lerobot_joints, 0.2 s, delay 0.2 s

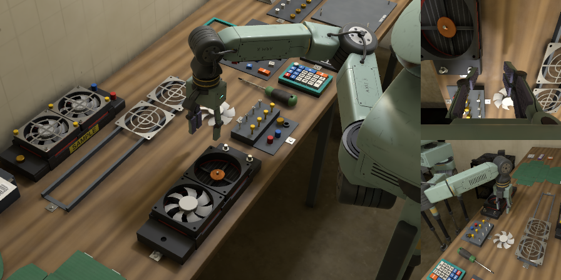R joints 62 101 -75 115 -73 98 -38, 650 -22 86, 0 1 -100, 100 6 0, 51. Torso joints 574. Base. Camera 20 813 1025, 43 -59 -68, -80 -60 1
{"j1.pos": 62.4, "j2.pos": 101.2, "j3.pos": -75.5, "j4.pos": 115.0, "j5.pos": -73.4, "j6.pos": 97.8, "j7.pos": -38.4, "grip.pos": 42, "t1.pos": 574.2, "forward.pos": 0.0, "left.pos": 0.0, "turn_left.pos": 0.0}

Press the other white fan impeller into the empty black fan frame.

{"j1.pos": 66.7, "j2.pos": 101.6, "j3.pos": -78.4, "j4.pos": 103.3, "j5.pos": -76.1, "j6.pos": 98.0, "j7.pos": -54.9, "grip.pos": 42, "t1.pos": 574.3, "forward.pos": 0.0, "left.pos": -0.1, "turn_left.pos": 0.0}
